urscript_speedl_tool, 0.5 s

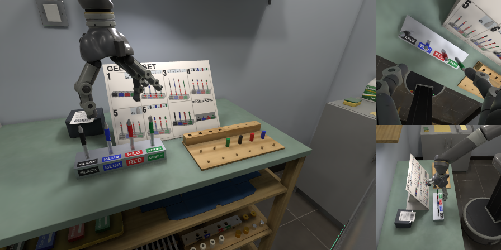R -185 180 479, 3 100 4, 63 -5 78, 112, tips 0 -72 176, 30 125 157, 0 63 178, -30 125 157. Camera 389, 1 46 89, 100 -3 0

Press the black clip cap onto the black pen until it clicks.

speedl(in_tool([-0.134, 0.189, 0.064, -0.01, 0.01, -0.19]), a=5)
rq_move(129)
set_thumb([0.000, 0.025, 0.000])
set_index([0.000, 0.000, 0.000])
set_middle([0.000, -0.037, 0.000])
set_ring([0.000, 0.000, 0.000])
